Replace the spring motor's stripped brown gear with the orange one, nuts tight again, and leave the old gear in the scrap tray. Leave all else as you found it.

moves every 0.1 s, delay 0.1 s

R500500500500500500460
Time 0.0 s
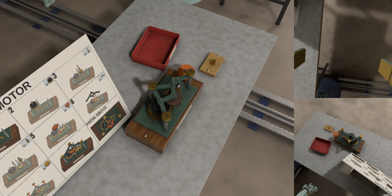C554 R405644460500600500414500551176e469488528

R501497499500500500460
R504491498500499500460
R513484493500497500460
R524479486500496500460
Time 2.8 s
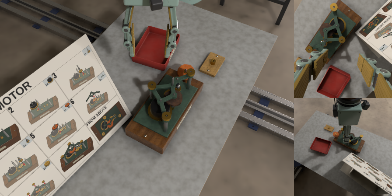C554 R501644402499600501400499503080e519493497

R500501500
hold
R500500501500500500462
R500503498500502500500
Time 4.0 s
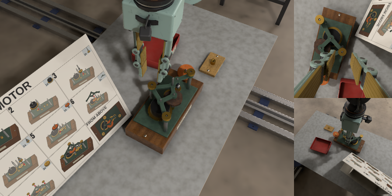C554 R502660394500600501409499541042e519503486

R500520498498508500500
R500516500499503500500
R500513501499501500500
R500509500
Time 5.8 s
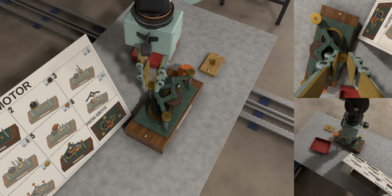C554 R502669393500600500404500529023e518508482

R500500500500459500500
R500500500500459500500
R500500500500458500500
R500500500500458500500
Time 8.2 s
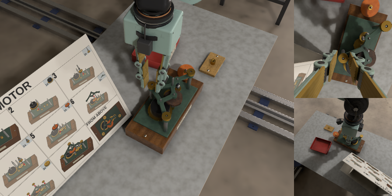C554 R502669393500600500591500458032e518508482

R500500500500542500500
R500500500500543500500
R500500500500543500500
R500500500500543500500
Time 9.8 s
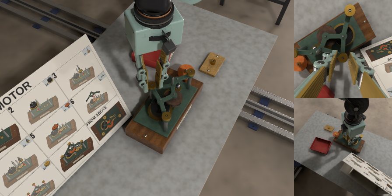C554 R502669393500600500404500473032e518508482

R500500500500543500500
R500500500500542500500
R500500500500542500500
R500500500500542500500
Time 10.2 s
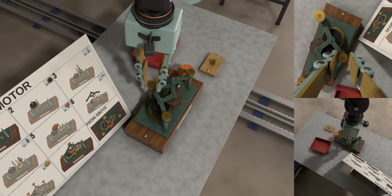C554 R502669393500600500406500535032e518508482

R500500500500542500500
R500500500500542500500
R500500500500542500500
R500500500500542500500
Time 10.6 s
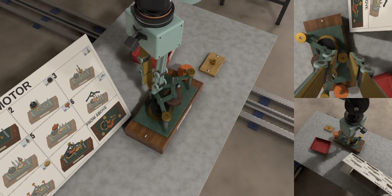C554 R502669393500600500444500583032e518508482

R500500500500542500500
R500500500500543500500
R500500500500543500500
R500500500500535500487
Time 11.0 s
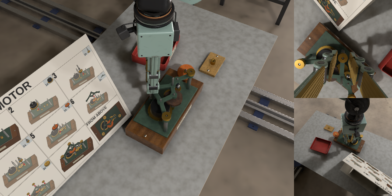C554 R502669393500600500502500600032e518508482

R500500500500520500500
R500500500500508500500
hold
hold
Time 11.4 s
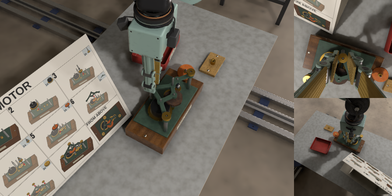C554 R502669393500600500536500593024e518508481

R500500500500500500493
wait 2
R500500500500482500500
R500500500500465500500
R500500500500458500500
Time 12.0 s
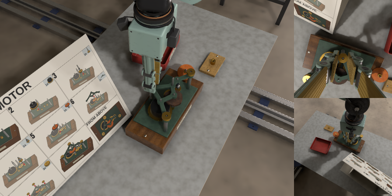C554 R502669393500600500528500596024e518508481

R500500500500458500500
R500500501500458500500
R500500501500458500500
R500500501500458500500
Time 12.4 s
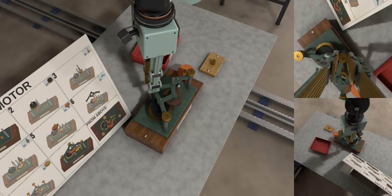C554 R502669393500600500467500594024e518508482

R500500501500458499500
R500500501500458499500
R500500501500458500504
R500500501500458500500
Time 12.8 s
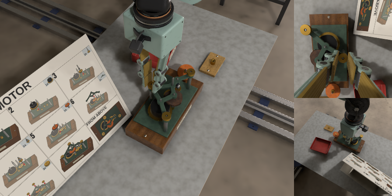C554 R502669393500600500419500558024e518508482

R500500501500458500500
R500500501501458500500
R500500501500457500500
R500500501500458500500
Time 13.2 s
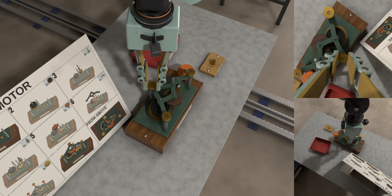C554 R502669393500600500400500500024e518508482

R500500501500458500500
R500500501500458500500
R500500501500457501500
R500500501500458501500
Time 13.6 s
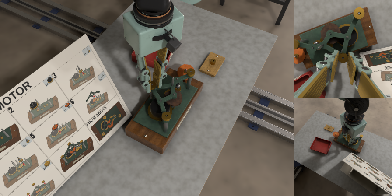C554 R502669393500600500418500442024e518508482

R500500500501458501500
R500500500501458500500
R500500500500458500500
R500500501500458499500
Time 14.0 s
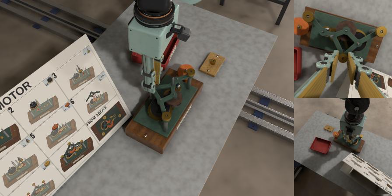C554 R502669393500600500467500406024e518508482

R500500501500457500500
R500500500500458500500
R500500500500458501500
R500500500500458500500
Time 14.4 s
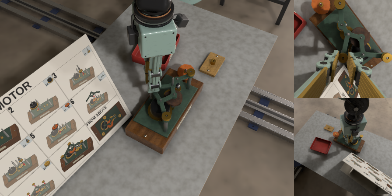C554 R502669393500600500528500404024e518508482

R500500500500458500500
R500500500500458500500
R500500500500464500510
R500500500500480500508
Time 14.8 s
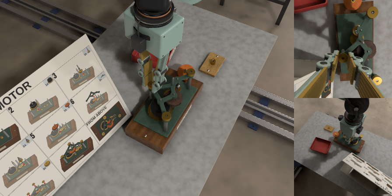C554 R502669393500600500578500438024e518508482

R500500500500494500500
hold
R500500500500507500500
R500500500500522500500
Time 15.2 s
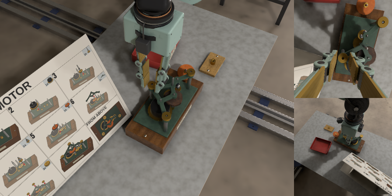C554 R502669393500600500588500453032e518508482

R500500500500536500500
R500500500500542500500
R500500500500542500500
R500500500500542500500
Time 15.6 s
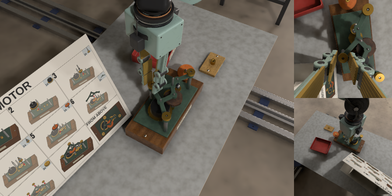C554 R502669393500600500560500420032e518508482

R500500500500542500500
R500500500500542500500
R500500500500542500500
R500500500500542500500
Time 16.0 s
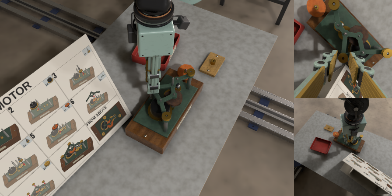C554 R502669393500600500502500400032e518508482

R500500500500542500500
R500500500500542500500
R500500500500541500500
R500500500500541500500
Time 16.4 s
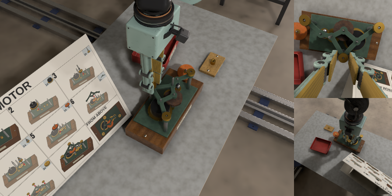C554 R502669393500600500444500417032e518508482

R500500500500542500500
R500500500500542500500
R500500500500542500500
R500500500500542500500
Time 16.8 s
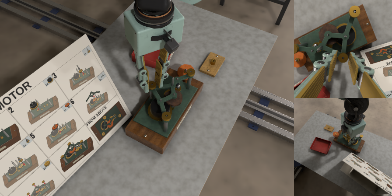C554 R502669393500600500407500464032e518508482

R500500500500542500500
R500500500500541500500
R500500500500541500500
R500500500500542500500
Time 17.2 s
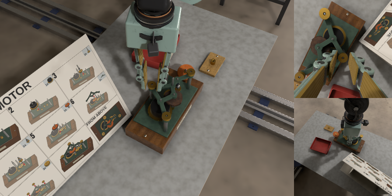C554 R502669393500600500403500524032e518508482

R500500500500542500500
R500500500500542499500
R500500500500542499500
R500500500500542500500
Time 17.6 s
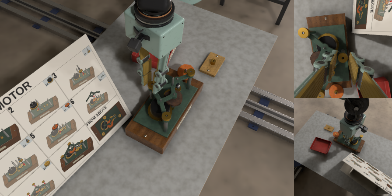C554 R502669393500600500435500576032e518508482

R500500500500541500500
R500500500500542500500
R500500500500542500500
R500500500500542500487
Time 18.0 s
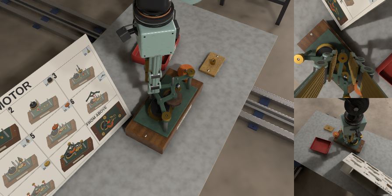C554 R502669393500600500490500600032e518508482

R500500500500532500500
R500500500500517500500
R500500500500506500500
hold
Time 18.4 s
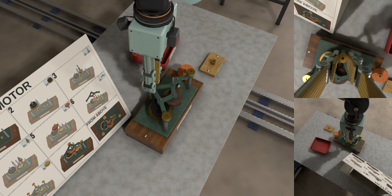C554 R502669393500600500535500594024e518508482

R500500500500500500493
R500500500500499500504
hold
hold
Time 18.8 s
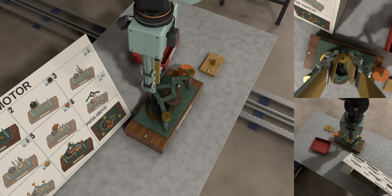C554 R502669393500600500536500593023e518508482

R500500500500490500500
R500500500500473500500
R500500500500461500500
R500500500500458500500
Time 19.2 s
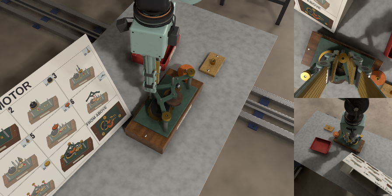C554 R502669393500600500519500598023e518508482

R500500500500458500500
R500500500500458500500
R500500500500458500500
R500500501500458500500
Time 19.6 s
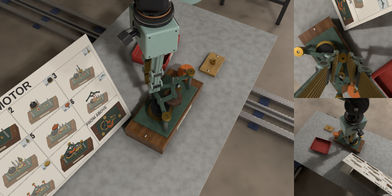C554 R502669393500600500459500591023e518508482

R500500501500458500500
R500500501500458500500
R500500501500458500500
R500500501500458500500
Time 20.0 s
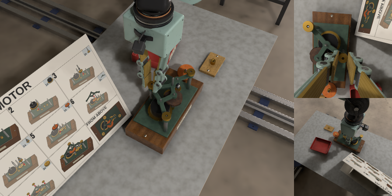C554 R502669393500600500414500550023e518508482

R500500501500458500500
R500500501500457500500
R500500501500458500500
R500500501500458500500
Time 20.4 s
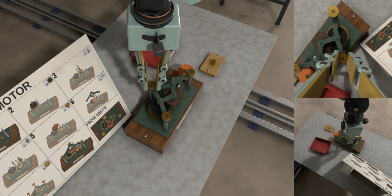C554 R502669393500600500400500491023e518508482

R500500501501458501500
R500500501500457501500
R500500501500458500500
R500500501500458500500
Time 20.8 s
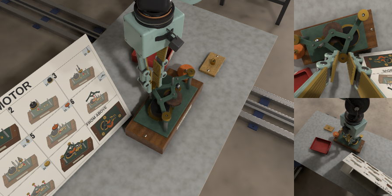C554 R502669393500600500424500435023e518508482

R500500500500458500500
R500500500500458501500
R500500500500458500500
R500500500500458500500
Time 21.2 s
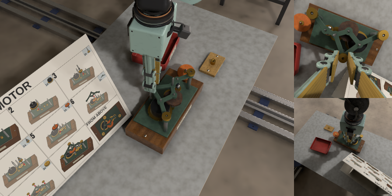C554 R502669393500600500476500403023e518508482

R500500500500457500500
R500500500500457500500
R500500500500458500500
R500500500500458500500
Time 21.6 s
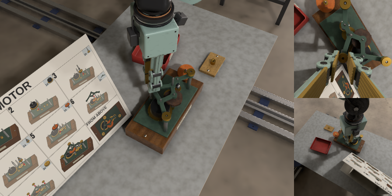C554 R502669393500600500537500407023e518508482

R500500500500458500500
R500500500500460500510
R500500500500473500508
hold
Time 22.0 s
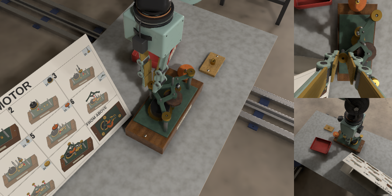C554 R502669393500600500583500444023e518508482

hold
R500500500500502500500
R500500500500515500500
R500500500500532500500
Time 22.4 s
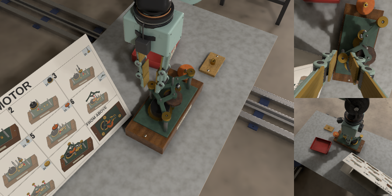C554 R502669393500600500588500452032e518508482

R500500500500541500500
R500500500500542500500
R500500500500542500500
R500500500500542500500
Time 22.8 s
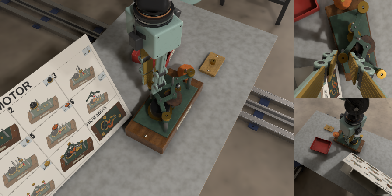C554 R502669393500600500552500415032e518508482

R500499500500542500500
R500499500500542500500
R500500500500542500500
R500501500500542500500
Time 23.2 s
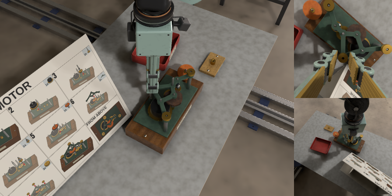C554 R502669393500600500493500400032e518508482

R500500500500541500500
R500499500500541500500
R500500500501542500500
R500500500501542500500
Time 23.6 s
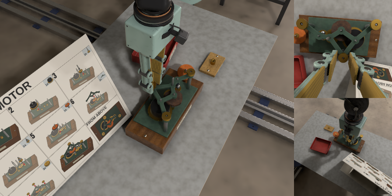C554 R502669393500600500437500422032e518508482

R500500500500542500500
R500500501500542500500
R500500500500542500500
R500501499500541500500
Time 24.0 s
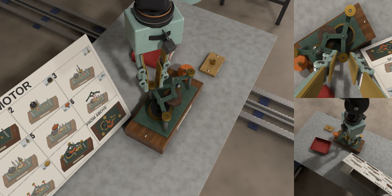C554 R502669393500600500404500473032e518508482

R500500500500542500500
R500500500500542500500
R500500500500542500500
R500500500500542500500
